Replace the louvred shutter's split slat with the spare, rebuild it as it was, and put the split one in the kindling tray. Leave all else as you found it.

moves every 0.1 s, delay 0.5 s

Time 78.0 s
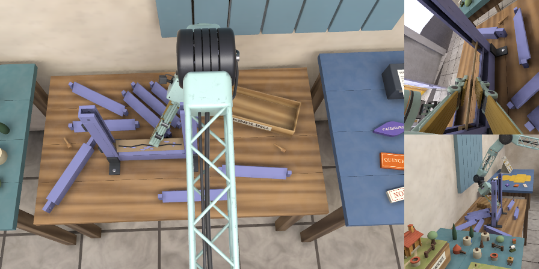C569 R460825370454561436496571571020e502677356

hold
hold
R500489500
R500476500
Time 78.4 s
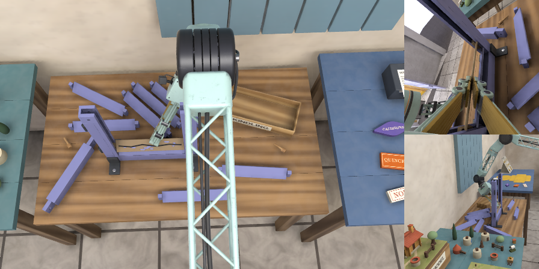C569 R460826370453561436496571571005e502677356

R500460500
R500450500
R500445500
R500443500
R500444500
R500443500
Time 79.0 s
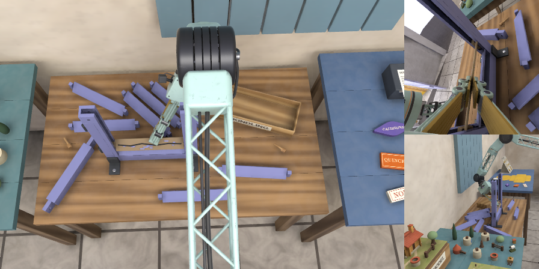C569 R460819370453562437496570571005e503669354

R500444500
R500444500
R500444500
R500444500
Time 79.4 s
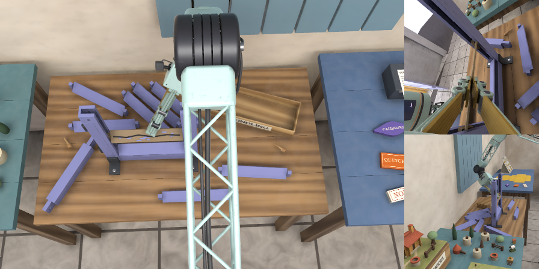C569 R460794370453563438497569572005e503651347

R500443500
R500444500
R500447500
R501453501499500501500
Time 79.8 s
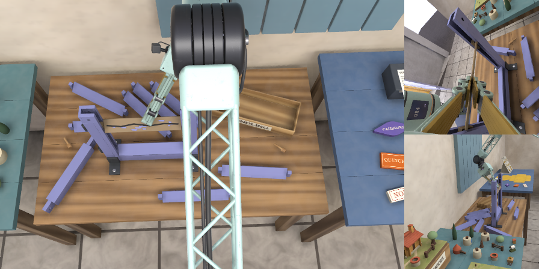C569 R460774370454563438497569572005e503635338

R508464505502503501500
R517475511506507500500
R529489518512512500500
R538501525515515500500
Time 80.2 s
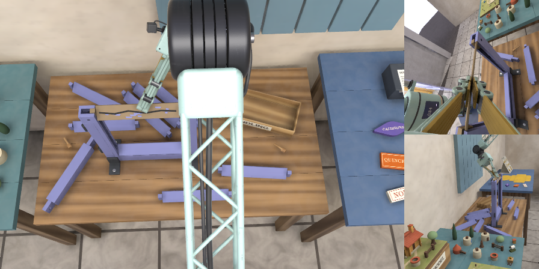C569 R460748370454563438497569572005e503622330

R544515530511510500500
R546528534504503500500
R544540532498498499500
R544547524
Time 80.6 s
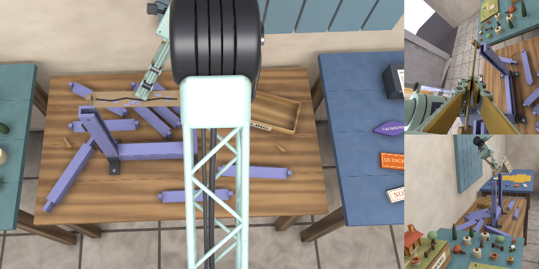C569 R466737374449568447504563577005e509612322

R544550517501500499500
R546551514504502499500
R545551513505503499500
R545550513505504498500
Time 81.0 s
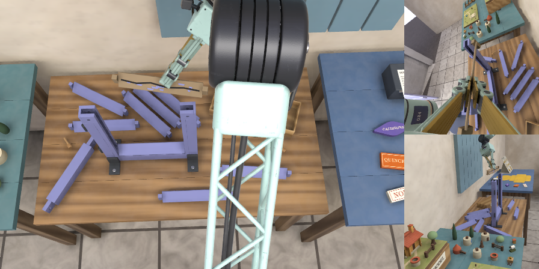C569 R482745385444571458510556582005e522619327

R545550513505504497500
R545550512505504497500
R545551512505504497500
R546551513505504498500
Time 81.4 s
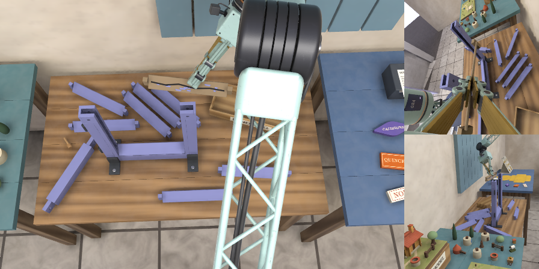C569 R500764392444571457509557582005e534635336

R545551513505504498500
R545551513506504497500
R545551512506504497500
R544549512505503497500
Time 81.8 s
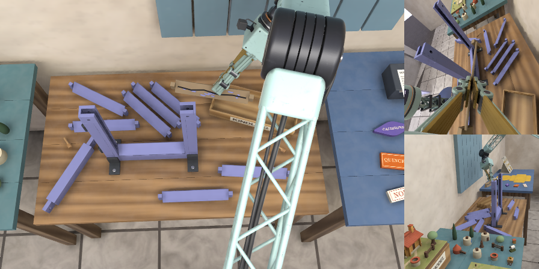C569 R520787398442574464515552584005e546649341

R540545511505503498500
R533538509504503498500
R524527506504503498500
R515518505
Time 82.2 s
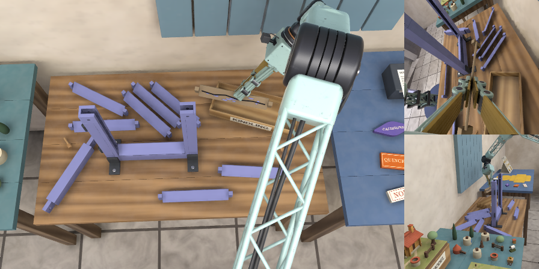C569 R539807404442576471519548586005e560665345

R507509502
R503504501
R500500500
hold
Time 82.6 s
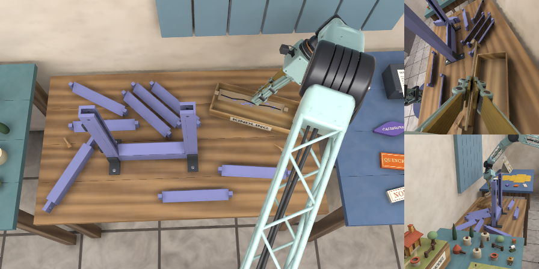C569 R553823408441577476523544587005e569679346

R500502500
R501510501
R501521501
R501532500
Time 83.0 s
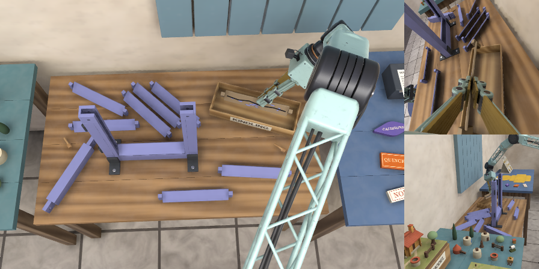C569 R555825408442578478524542587005e570680345

R501537500
R501535500
R500530500
R500521500
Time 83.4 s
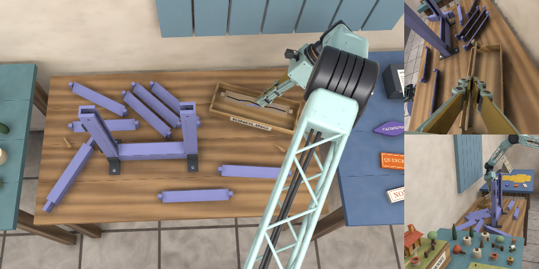C569 R555829409442578477524543587005e570684346

R500513501501501499500
R500505500
hold
hold
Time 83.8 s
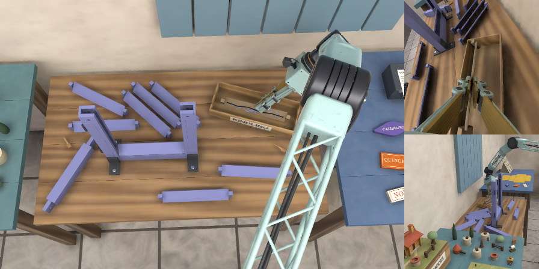C569 R555841408442578477523543587005e572696348

hold
R500501500500500500514
hold
R500500500
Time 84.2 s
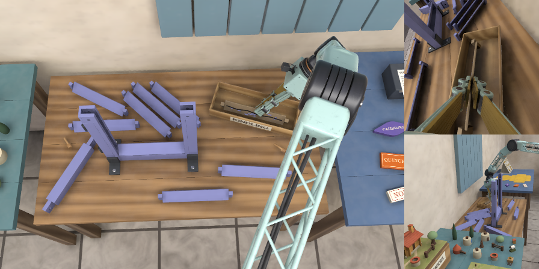C569 R555846408442578478524543587005e572698349

hold
hold
hold
R500500500500500500510
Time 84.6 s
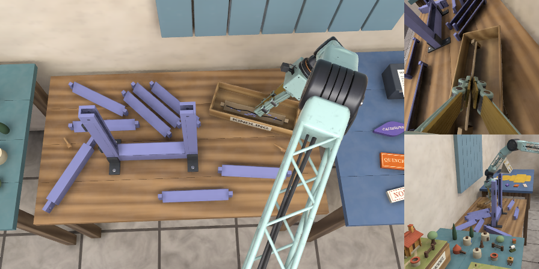C569 R555846408442579478524542587007e572698349

R501500502
R501500504
R501500504
hold
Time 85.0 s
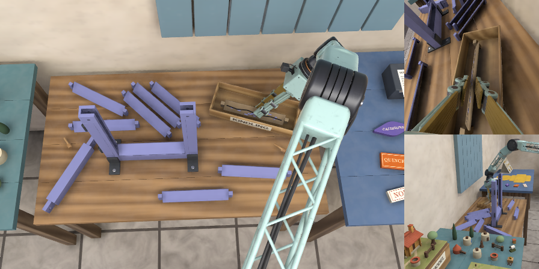C569 R555846408442578478524542587020e572698349

hold
hold
R506492502
R512482504
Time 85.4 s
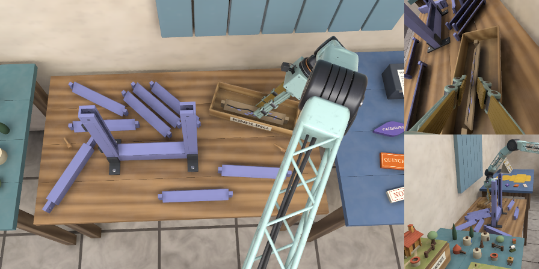C569 R555846410442578478524542587030e572699349

R515469505
R512464504
R508463499498499500500
R505468491496497501486
R502483477491494502500
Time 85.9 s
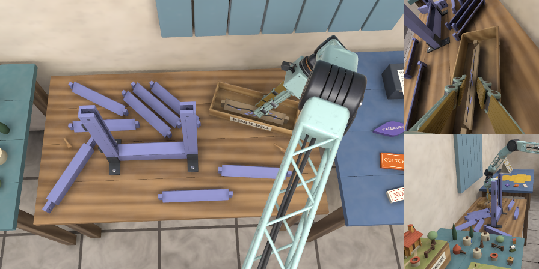C569 R558843411442579478524542587030e573697348

R500497463487492503500
R497509448484490504500
R497514438483489504500
R497518433484489503500
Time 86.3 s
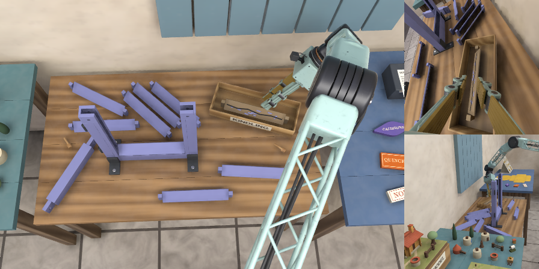C569 R561829410442578476523543587030e574688346

R497521435487491502500
R497521441490493501500
R498519451493495500500
R498514465495496500500
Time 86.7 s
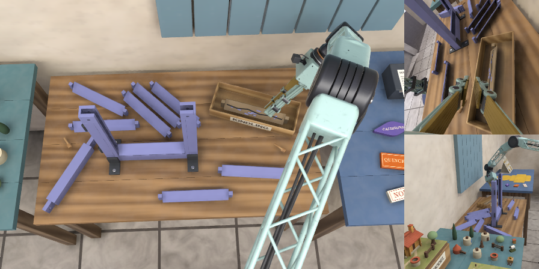C569 R561830391444570457512559580016e574692347

R499510476
R499506488
hold
R500500500
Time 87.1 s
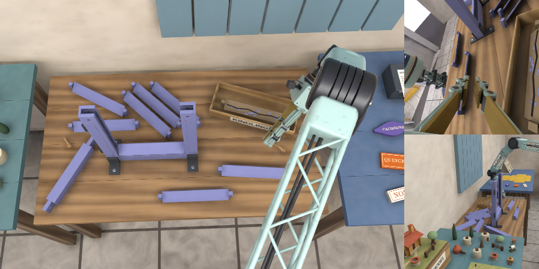C569 R560837369446563444505568573016e575694346

hold
hold
hold
R495506495
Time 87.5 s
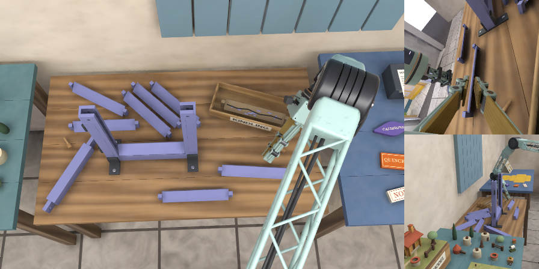C569 R560840361447561441503570571016e575694346

R489512490
R486517486
R486518486
R488516487
R491513490
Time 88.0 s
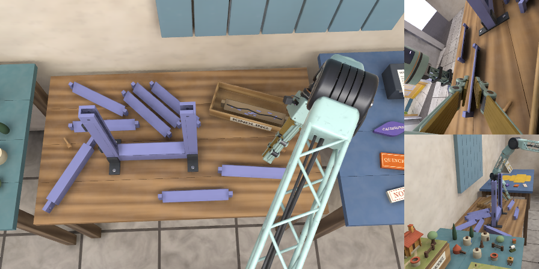C569 R559841361448561441503571571016e575694347

R496507495
hold
hold
R500500500500500500484
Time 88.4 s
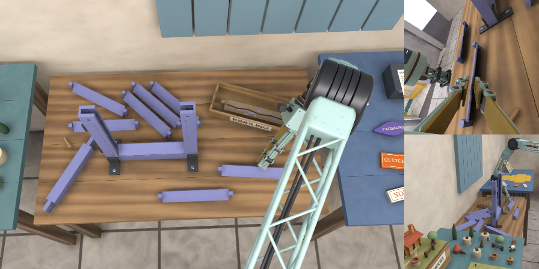C569 R554847355448561440502571571016e573696348

hold
hold
hold
hold
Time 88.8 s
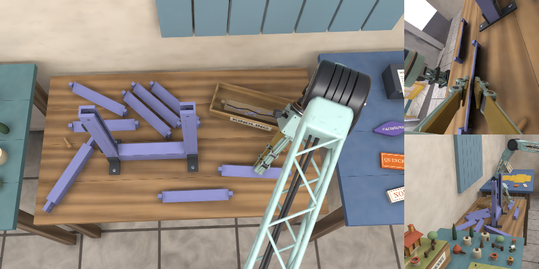C569 R553850353448561441503571571016e573697348

hold
R500489500
R499477500
R495461500
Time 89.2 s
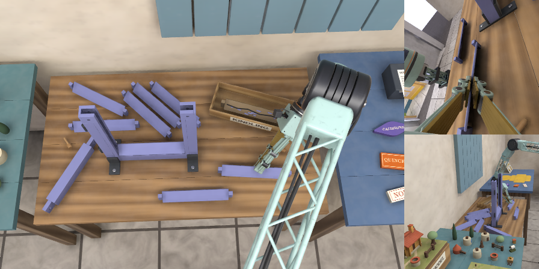C569 R553850353448561441502571571005e573697348

R489452499501500500500
R479446499502499500500
R470444497502498500500
R464444497502498500500
R463443497502499501500
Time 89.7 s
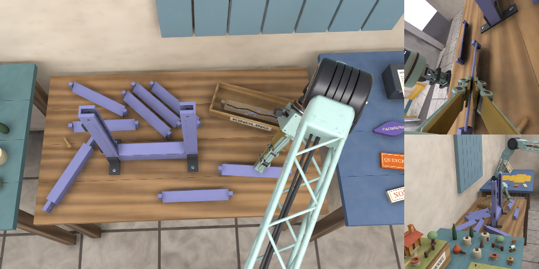C569 R552842353448562441503570571005e572688347

R463443497502499502500
R463443497501499502500
R463443497501499502500
R463443497501499502500
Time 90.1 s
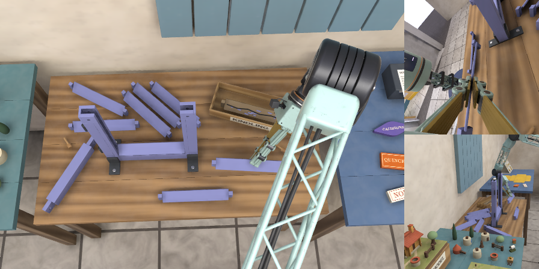C569 R543822352449565443503567574005e562663343

R463443496501499502500
R462444495
R461445494499500502500
R460446494
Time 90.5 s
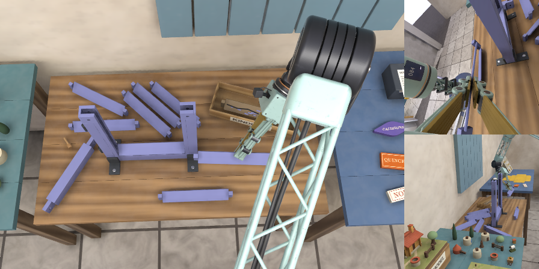C569 R526797351451569446502563578005e549639335

R457448497499500502500
R455451503
R451457512501499502500
R449462520504498502500
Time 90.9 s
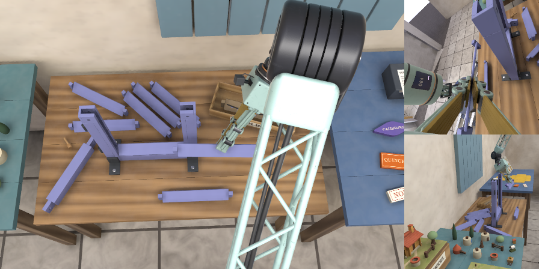C569 R510774348452570448502560580005e537619324

R448467527506498502500
R449471531507499502500
R453475530507499502500
R458480527507499502500
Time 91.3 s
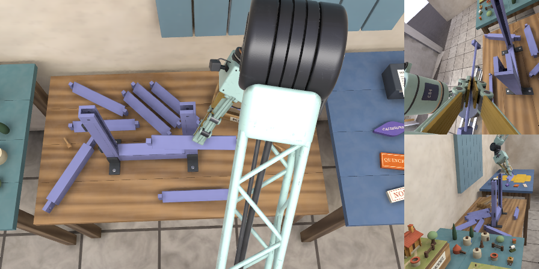C569 R495756348452571448502560580005e523606315

R466493522506500502500
R474506517505500502500
R485515511
R494516505502501502500
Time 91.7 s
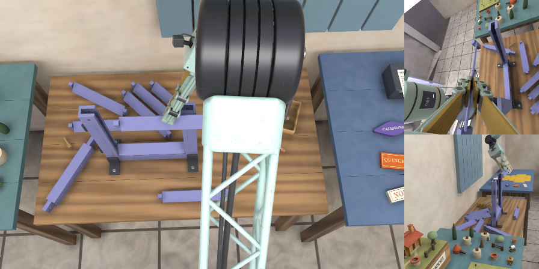C569 R474743359454575452498553585005e510601310

R500511502
R501504500
hold
hold
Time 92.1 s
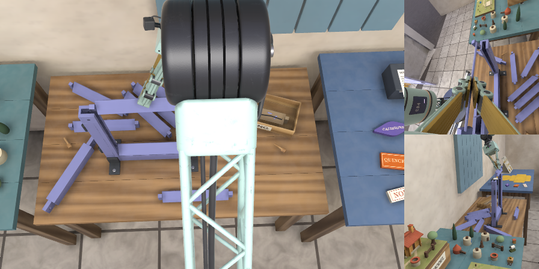C569 R461742367455578457496547588005e504602312

R499502500
R498503500
R498504500
R499504500500500499500
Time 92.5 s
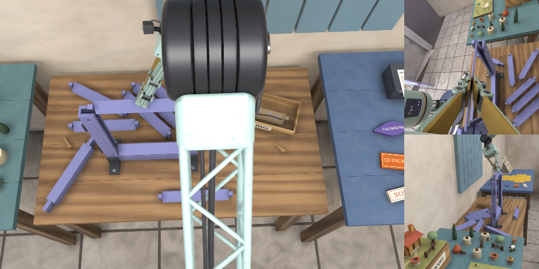C569 R461744368453578458496546589005e505603312

R498504500
R497503500500500500500
R498504499500500502500
R500505499499500503500
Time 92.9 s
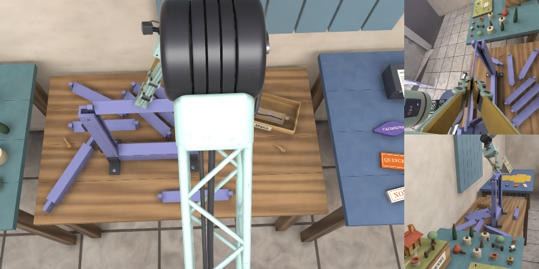C569 R460745368453578458496546589005e504603313

R502505498497500503500
R502505499493500501500
R501506502488500500500
R500510504482500499500
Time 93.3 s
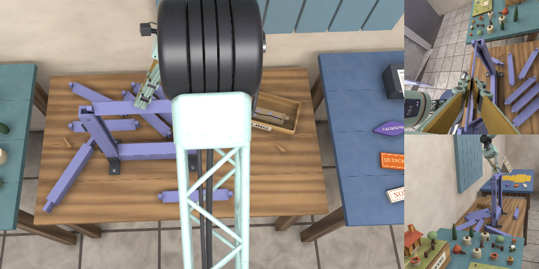C569 R459747367454578458496546589005e503604314

R500514505481501500500
R500517505482501500500
R500511503489501501500
hold
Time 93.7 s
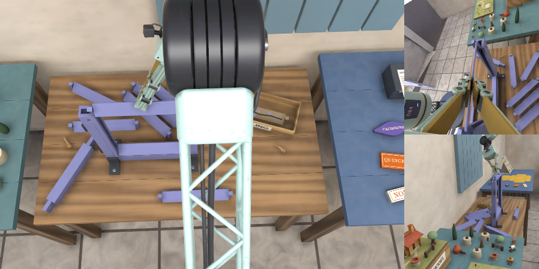C569 R459748368452574454495550586005e504610319

hold
hold
R500511500
R500522500
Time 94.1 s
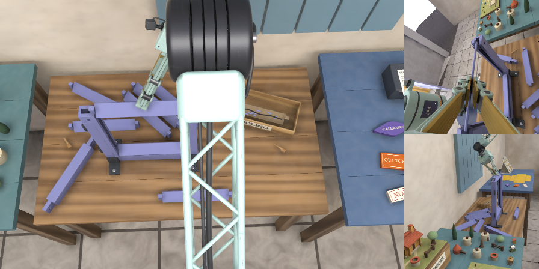C569 R459754370453561436496571570005e503627333

R500536500
R500543500
R500549500
R500550500
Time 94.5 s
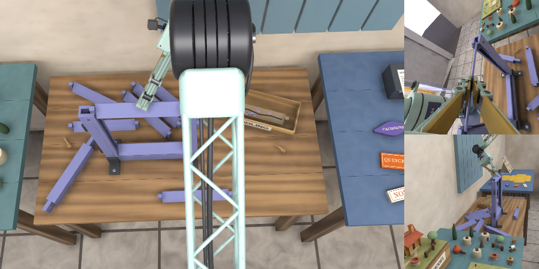C569 R460754370452561436496571571005e504628333

R500549500
R500548500
R500549500
R500549500
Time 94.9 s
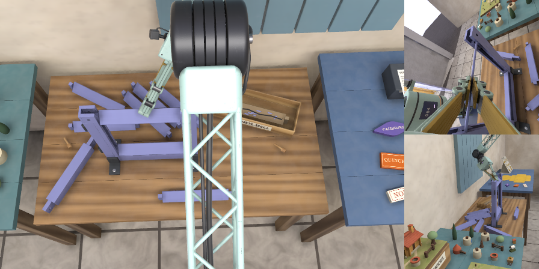C569 R459769370452560435495572570005e504639340

R500549500
R500549500
R500548500
R500545499
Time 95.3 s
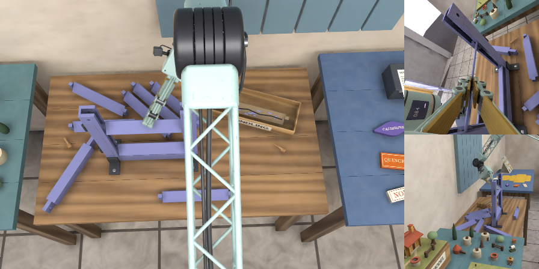C569 R460792370452559435495572569005e503653348

R501537499
R500528500
R500518500
R500511500
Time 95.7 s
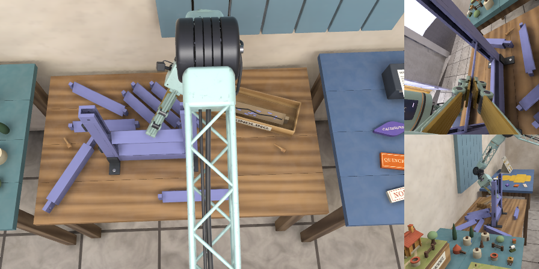C569 R459810370453560435495572569005e503668354

hold
R500502500
hold
hold
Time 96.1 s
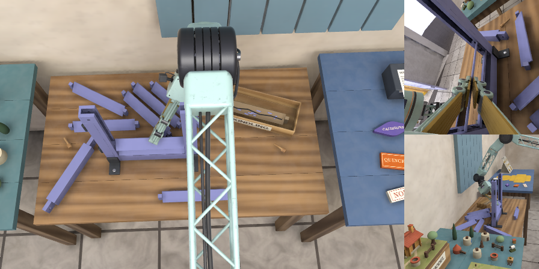C569 R459824370452560435496572570005e503678357

R500500500
hold
hold
hold
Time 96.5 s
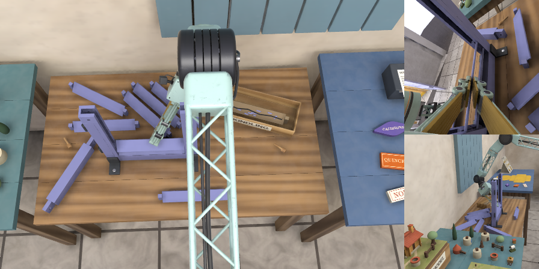C569 R459826370452560436496571570005e503678357

hold
R500500500500500500510
hold
hold
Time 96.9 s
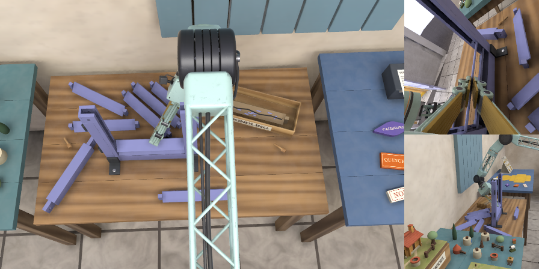C569 R459826370452561436496571570005e503678356

hold
hold
hold
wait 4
R508496505
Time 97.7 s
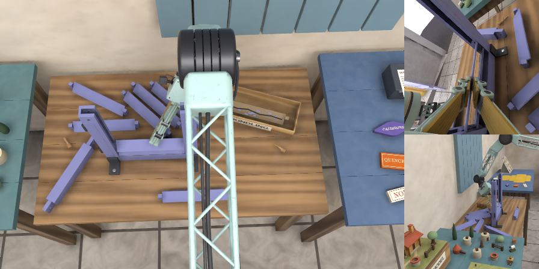C569 R459826370452561436496571570016e503678357

R516491511
R521487516
R518488518501501500521
R503494520504503500500
R485502522507506499500
R465509526510509499500
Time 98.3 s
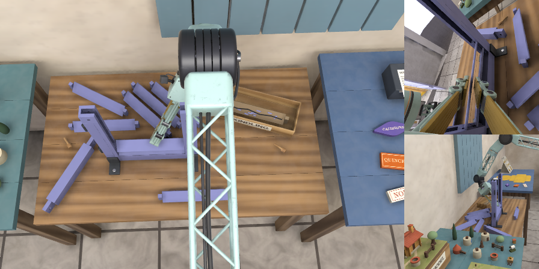C569 R464823373452561436496571570016e505677356

R454513532512512499500
R449514537514514498500
R447515539515515497500
R446514540516515497500
